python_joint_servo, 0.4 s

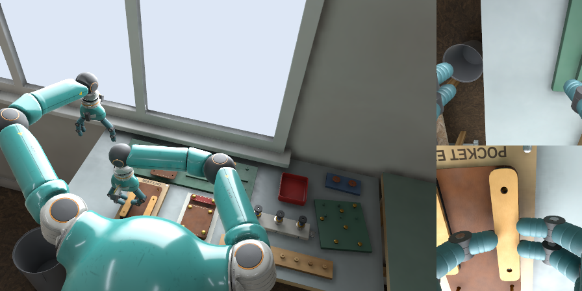R joints 118 4 -78 77 87 -87 9, 361 208 38, -1 0 -100, 1 100 0, 16, tips 0 -19 130, 12 14 131, -12 14 131. L joints 120 84 -98 81 -74 80 -70, 570 409 110, 1 1 -100, -1 -100 -1, 108, tips 0 64 145, 12 -62 147, -12 -62 147. Torso joints 372. Base. Camera -372 -207 1158, 69 12 -71, 23 -97 7
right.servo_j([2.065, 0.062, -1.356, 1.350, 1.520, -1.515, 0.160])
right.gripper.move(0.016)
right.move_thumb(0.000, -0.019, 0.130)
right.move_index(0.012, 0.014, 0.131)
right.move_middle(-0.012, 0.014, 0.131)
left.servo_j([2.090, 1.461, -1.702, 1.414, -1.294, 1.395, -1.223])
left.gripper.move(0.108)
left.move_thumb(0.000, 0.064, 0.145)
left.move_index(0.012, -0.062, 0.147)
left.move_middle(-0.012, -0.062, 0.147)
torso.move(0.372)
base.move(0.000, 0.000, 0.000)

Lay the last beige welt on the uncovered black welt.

right.servo_j([2.052, 0.057, -1.366, 1.346, 1.509, -1.506, 0.158])
right.gripper.move(0.001)
right.move_thumb(0.000, -0.015, 0.128)
right.move_index(0.012, 0.012, 0.130)
right.move_middle(-0.012, 0.011, 0.129)
left.move_thumb(0.000, 0.063, 0.145)
